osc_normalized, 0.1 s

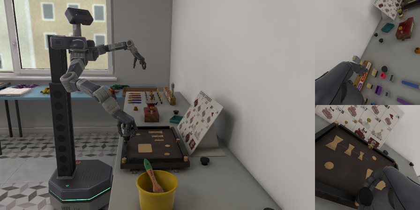R 405 -722 91, 1 0 -100, 98 -19 1, 36, tips 15 20 124, 23 71 125, 6 71 125, -10 42 56, -22 42 51. L 489 339 310, 0 0 -100, -76 65 0, 96, tips 15 12 123, 24 -106 124, 6 -107 125, -10 -41 66, -22 -39 60. Base. Camera 439 -1856 555, 10 96 -26, 99 -10 2

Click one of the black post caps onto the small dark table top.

[0.000, 0.000, -0.013, 0.000, 0.000, 0.000, 0.55, 0.000, 0.000, 0.000, 0.000, 0.000, 0.000, 0.000, 0.000, 0.000, 0.000, 0.000, 0.000, 0.000, 0.000, 0.000, 0.000, 0.000, 0.000, 0.000, 0.000, 0.000, -1.00, 0.000, 0.000, 0.000, 0.000, 0.000, 0.000, 0.000, 0.000, 0.000, 0.000, 0.000, 0.000, 0.000, 0.000, 0.000, 0.000, 0.000, 0.000]
